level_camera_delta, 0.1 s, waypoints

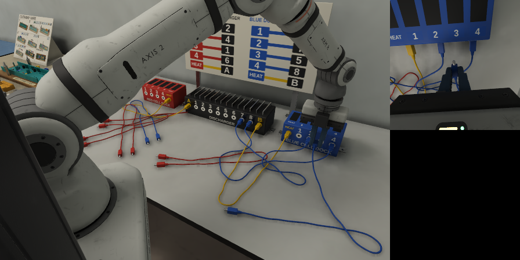R 342 478 627, -1 100 -1, 85 1 -53, 12. Base. Camera 1316, -2 56 83, 100 4 0

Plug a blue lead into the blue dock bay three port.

R519519517500501500488 B500500500
